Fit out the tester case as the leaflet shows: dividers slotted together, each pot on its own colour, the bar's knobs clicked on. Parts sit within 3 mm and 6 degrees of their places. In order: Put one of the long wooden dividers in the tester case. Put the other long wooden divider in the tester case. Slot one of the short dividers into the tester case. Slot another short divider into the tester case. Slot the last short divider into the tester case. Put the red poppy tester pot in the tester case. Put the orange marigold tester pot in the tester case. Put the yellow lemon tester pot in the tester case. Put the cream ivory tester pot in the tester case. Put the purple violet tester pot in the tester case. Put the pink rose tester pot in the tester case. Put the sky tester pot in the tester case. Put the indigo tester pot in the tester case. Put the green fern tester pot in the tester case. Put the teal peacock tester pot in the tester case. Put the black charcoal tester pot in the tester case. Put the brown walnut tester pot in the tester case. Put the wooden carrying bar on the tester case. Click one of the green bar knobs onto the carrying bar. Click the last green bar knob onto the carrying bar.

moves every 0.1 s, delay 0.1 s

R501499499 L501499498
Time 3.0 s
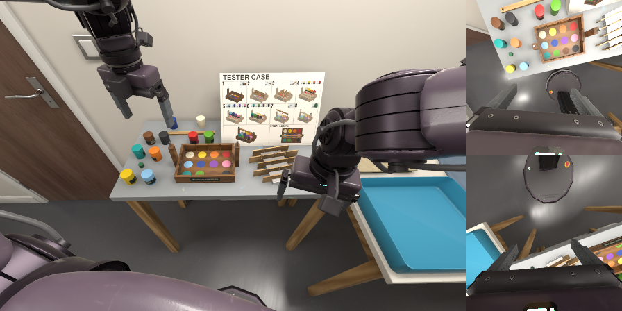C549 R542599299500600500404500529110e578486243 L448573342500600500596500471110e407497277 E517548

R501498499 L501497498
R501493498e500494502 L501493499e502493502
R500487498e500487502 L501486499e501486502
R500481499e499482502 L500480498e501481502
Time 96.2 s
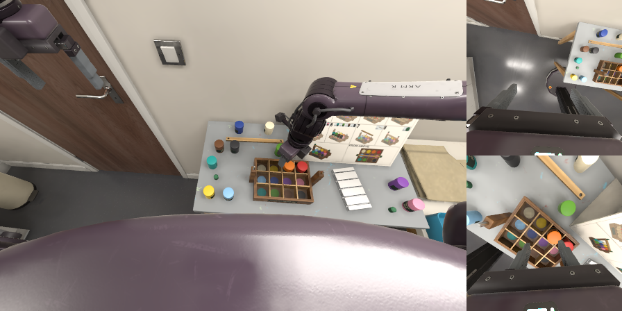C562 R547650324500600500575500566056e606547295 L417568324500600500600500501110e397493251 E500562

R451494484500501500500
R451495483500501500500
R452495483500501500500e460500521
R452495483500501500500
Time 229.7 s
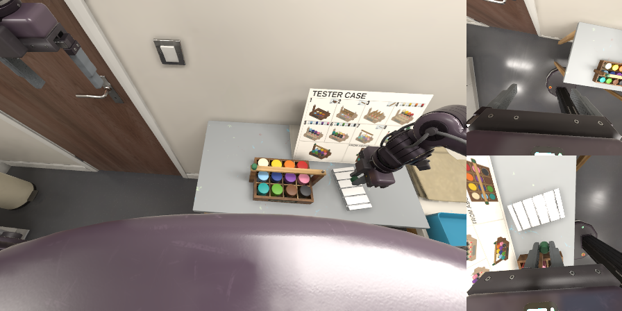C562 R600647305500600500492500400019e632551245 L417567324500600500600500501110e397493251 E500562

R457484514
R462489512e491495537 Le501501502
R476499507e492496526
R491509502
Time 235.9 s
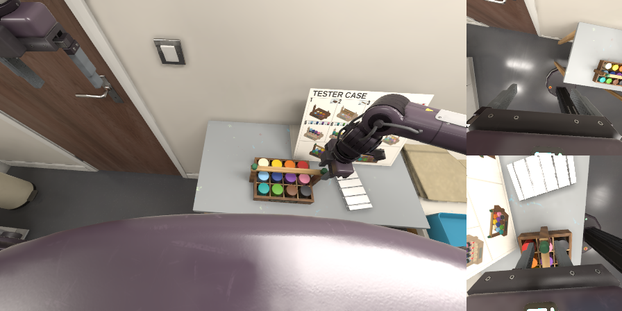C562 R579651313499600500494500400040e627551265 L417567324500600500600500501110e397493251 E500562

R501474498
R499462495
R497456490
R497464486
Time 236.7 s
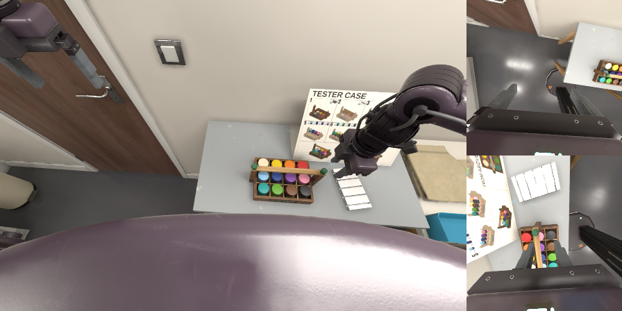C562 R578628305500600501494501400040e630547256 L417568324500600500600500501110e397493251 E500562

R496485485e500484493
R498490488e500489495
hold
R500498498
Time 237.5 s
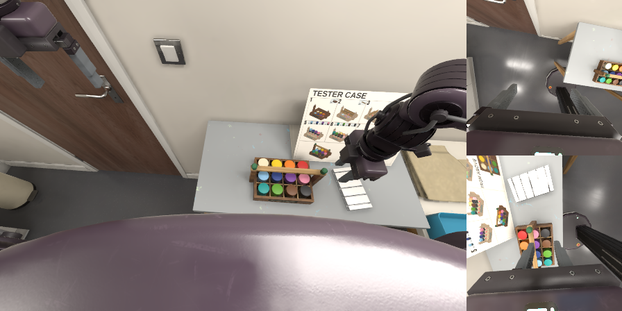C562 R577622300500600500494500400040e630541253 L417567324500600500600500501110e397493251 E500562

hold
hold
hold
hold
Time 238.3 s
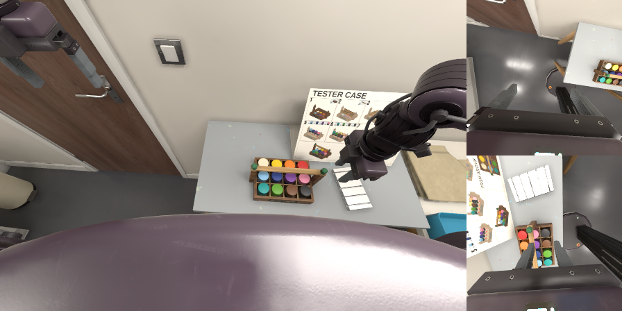C562 R577622301500600500494500400040e631541253 L417567324500600500600500501110e397493251 E500562

hold
hold
hold
hold
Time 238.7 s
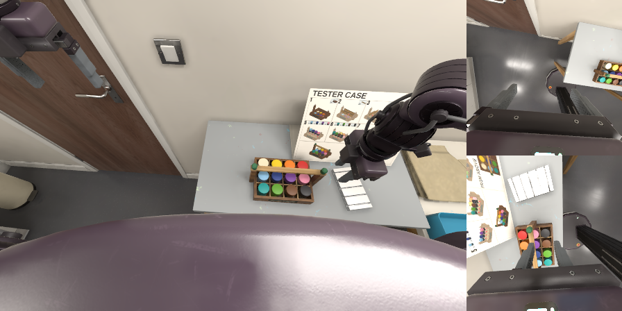C562 R577622301500600500494500400040e631541253 L417567324500600500600500501110e397493251 E500562

done
